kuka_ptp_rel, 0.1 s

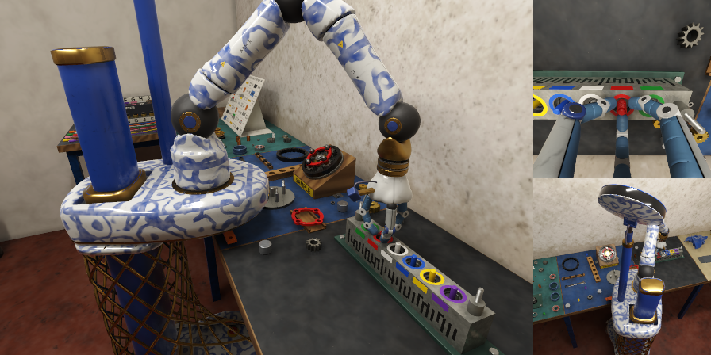R joints 3 39 -24 107 23 39 -120, 479 -165 97, -1 0 -100, 18 98 0, 20, tips 0 -18 146, 16 10 146, -16 9 146. Torso joints 577. Base. Camera 219 -753 509, 1 91 -41, 100 -2 -4

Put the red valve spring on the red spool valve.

PTP_REL {A1 -0.44, A2 -0.76, A3 -0.44, A4 -0.03, A5 -0.40, A6 0.79, A7 0.65}
GRIP(24.0)
